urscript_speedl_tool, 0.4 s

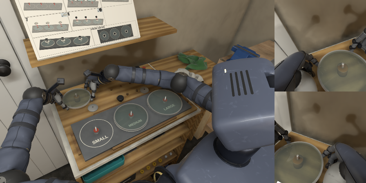R -222 631 651, -35 91 -22, -52 0 85, 51, tips 12 2 124, 13 91 125, 6 43 74, -10 40 66, -21 39 59. L -325 632 587, 35 91 22, 53 0 -85, 50, tips 13 -2 124, 14 -91 125, 7 -44 74, -10 -40 66, -21 -39 60. Base. Camera 671, 4 68 73, 100 -5 0

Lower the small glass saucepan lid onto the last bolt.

speedl(in_tool([0.015, 0.001, -0.012, 0.00, 0.00, 0.00]), a=5) # right
rq_move(127) # right
set_thumb([0.005, 0.003, 0.001]) # right
set_index([0.002, -0.002, -0.001]) # right
set_middle([0.000, 0.000, 0.000]) # right
set_ring([0.000, 0.000, 0.000]) # right
set_little([0.000, 0.000, 0.000]) # right
speedl(in_tool([0.017, 0.001, -0.014, 0.00, 0.00, 0.00]), a=5) # left
rq_move(124) # left
set_thumb([0.004, 0.000, 0.002]) # left
set_index([0.000, 0.000, 0.000]) # left
set_middle([0.000, 0.000, 0.000]) # left
set_ring([0.000, 0.000, 0.000]) # left
set_little([0.000, 0.000, 0.000]) # left
set_base([0.000, 0.000, 0.000])
